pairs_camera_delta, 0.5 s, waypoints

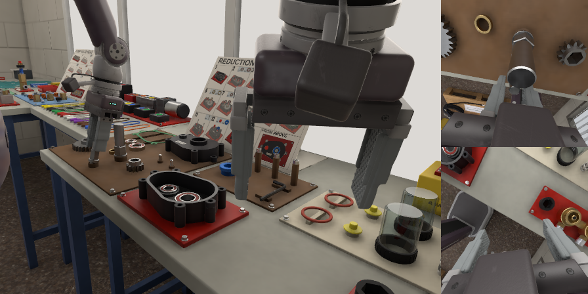R 72 33 273, 0 82 57, 99 6 -9, 94. L -301 -7 751, -22 96 15, 69 27 -67, 31. Base. Camera 1168, 3 -95 -30

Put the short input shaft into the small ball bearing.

L: position x=+0 y=+0 z=-1 grip=-31 | base forward=+0 left=+0 turn_left=+0.0
